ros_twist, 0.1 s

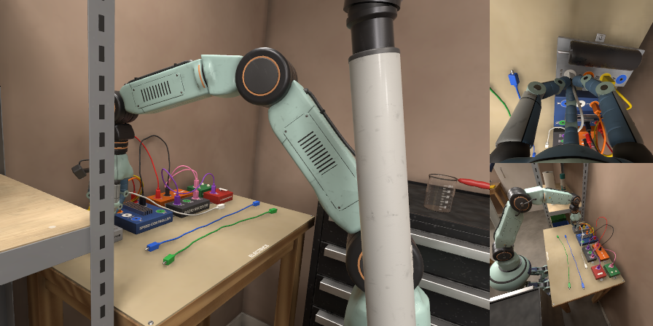R 550 139 70, 9 2 -100, 92 -37 7, 5, tips 0 -10 147, 10 5 147, -9 5 146. Base. Camera -112 595 356, 53 -83 -19, -83 -55 8

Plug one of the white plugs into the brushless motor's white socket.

twist: {linear: {x: 0.000, y: -0.001, z: -0.024}, angular: {x: 0.00, y: 0.00, z: 0.00}}
gripper: {position: 0.006}
thumb: {thumb_x: 0.000, thumb_y: 0.000, thumb_z: 0.000}
index: {index_x: 0.000, index_y: 0.000, index_z: 0.000}
middle: {middle_x: 0.000, middle_y: 0.000, middle_z: 0.000}
cmd_vel: {linear: {x: 0.000, y: 0.000}, angular: {z: 0.00}}
